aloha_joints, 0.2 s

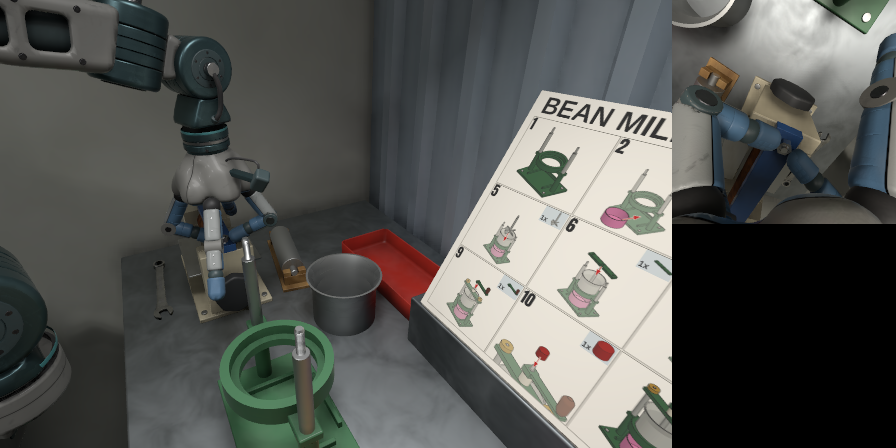R joints 28 -43 -7 118 0 69 -142, 483 -2 114, 0 0 -100, -92 38 0, 16, tips 0 -17 127, 117 0 144, 0 17 126, -119 0 143. Torso joints 518. Base. Camera 366 -527 431, 45 75 -48, 85 -52 -2
[0.482, -0.753, -0.115, 2.053, 0.007, 1.203, -2.486, 0.10, 0.000, -0.017, 0.127, 0.117, 0.000, 0.144, 0.000, 0.017, 0.126, -0.119, 0.000, 0.143, 0.518, 0.000, 0.000, 0.000]

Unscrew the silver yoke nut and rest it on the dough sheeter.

[0.447, -0.705, -0.128, 2.067, 0.008, 1.203, -2.240, 0.10, 0.000, -0.017, 0.127, 0.122, 0.000, 0.139, 0.000, 0.018, 0.127, -0.123, 0.000, 0.139, 0.519, 0.000, 0.000, 0.000]
